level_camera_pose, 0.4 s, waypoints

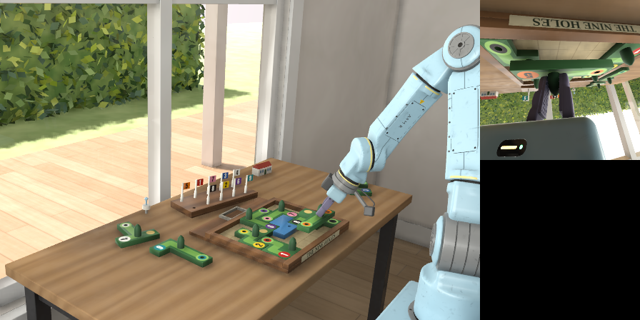R 237 543 1258, -48 86 14, -28 0 -96, 16. Base. Camera 1407, 2 31 95, 100 -5 0
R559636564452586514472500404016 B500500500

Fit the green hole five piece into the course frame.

R560641564452587514472500404000
